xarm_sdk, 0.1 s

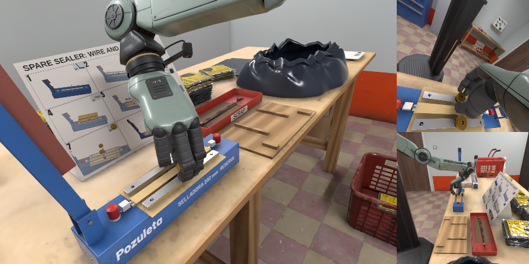R 91 552 97, 0 0 -100, -75 -66 0, 28, tips 19 33 148, 31 79 150, 8 80 150, -13 48 80. Base. Camera -239 406 352, 83 28 -48, 27 -96 -9
arm.set_servo_cartesian([91.0, 552.2, 96.9, 179.9, 0.3, -48.5])
arm.set_gripper_position(204)
arm.move_thumb(19.0, 32.7, 148.4)
arm.move_index(30.9, 79.1, 150.0)
arm.move_middle(8.3, 79.9, 150.1)
arm.move_ring(-13.3, 48.2, 79.8)
base.move(0.0, 0.0, 0.0)

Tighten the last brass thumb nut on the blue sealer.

arm.set_servo_cartesian([91.4, 551.0, 97.7, 180.2, -0.2, -47.6])
arm.set_gripper_position(203)
arm.move_thumb(19.0, 32.8, 148.4)
arm.move_middle(8.5, 79.8, 149.6)
arm.move_ring(-13.3, 48.2, 79.3)
base.move(0.1, -0.1, 0.0)
